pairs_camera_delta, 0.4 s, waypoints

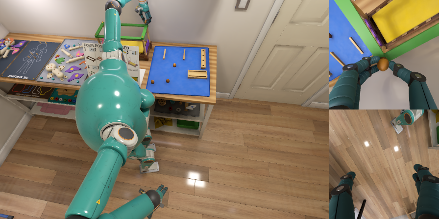R -37 463 845, 6 50 87, 48 -77 41, 126, tips 0 -75 146, 12 74 147, -12 74 147. L -147 -692 1320, 6 51 86, -74 -55 38, 17, tips 0 17 145, 12 -17 146, -12 -17 146. Base. Camera 1024, -5 -51 -86

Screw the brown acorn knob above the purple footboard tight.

R: position x=+0 y=+0 z=+0 index index_x=+0 index_y=+0 index_z=+0 middle middle_x=+0 middle_y=+0 middle_z=+0 | L: position x=+1 y=-1 z=+1 rotation rx=+3.5 ry=+26.9 rz=+45.0 grip=-15 thumb thumb_x=+0 thumb_y=-11 thumb_z=-4 index index_x=+0 index_y=+9 index_z=-3 middle middle_x=+0 middle_y=+10 middle_z=-3 | base forward=+0 left=+0 turn_left=+0.0
